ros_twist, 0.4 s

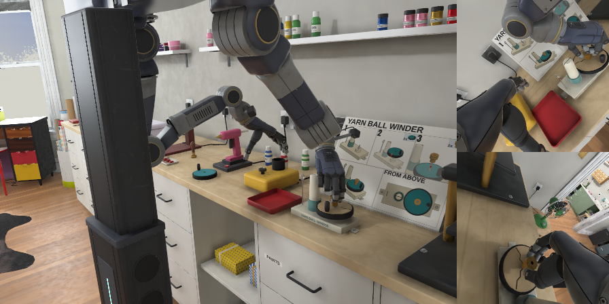R 475 -159 89, 0 0 -100, -66 -75 0, 19, tips 16 31 124, 24 65 125, 6 66 125, -10 40 64, -21 39 57. L 435 76 186, 0 0 -100, -94 35 0, 96, tips 15 26 115, 21 -120 115, 4 -121 116, -13 -121 113, -28 -116 93. Base. Camera -427 -718 522, 64 73 -26, 74 -67 -6

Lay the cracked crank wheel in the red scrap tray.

right_twist: {linear: {x: 0.001, y: 0.000, z: 0.000}, angular: {x: 0.00, y: -0.01, z: 1.94}}
right_gripper: {position: 0.005}
right_thumb: {thumb_x: -0.002, thumb_y: 0.005, thumb_z: -0.002}
right_index: {index_x: 0.000, index_y: -0.003, index_z: -0.001}
right_middle: {middle_x: 0.002, middle_y: -0.004, middle_z: -0.002}
right_ring: {ring_x: 0.000, ring_y: 0.000, ring_z: -0.011}
right_little: {little_x: -0.001, little_y: 0.000, little_z: -0.004}
left_twist: {linear: {x: -0.001, y: 0.001, z: 0.000}, angular: {x: 0.00, y: 0.00, z: 0.00}}
left_gripper: {position: 0.096}
left_thumb: {thumb_x: 0.000, thumb_y: 0.000, thumb_z: 0.000}
left_index: {index_x: 0.000, index_y: 0.000, index_z: 0.000}
left_middle: {middle_x: 0.000, middle_y: 0.000, middle_z: 0.000}
left_ring: {ring_x: 0.000, ring_y: 0.000, ring_z: 0.000}
left_little: {little_x: 0.000, little_y: 0.000, little_z: 0.000}
cmd_vel: {linear: {x: 0.000, y: 0.000}, angular: {z: 0.000}}
